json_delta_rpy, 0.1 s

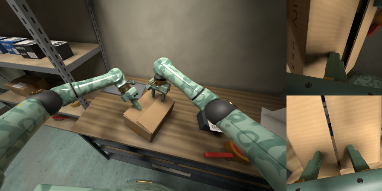R 541 -64 150, 0 -1 -100, 55 83 -1, 56. L 464 49 139, -36 -57 -74, -41 -61 67, 0. Base. Head 3 45. Camera 126 5 580, 71 4 -71, 5 -100 0

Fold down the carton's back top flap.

{"right": {"position": {"x": 0.9, "y": 0.5, "z": -4.4}, "grip": 0.50}, "left": {"position": {"x": -0.3, "y": 0.0, "z": 1.1}}}
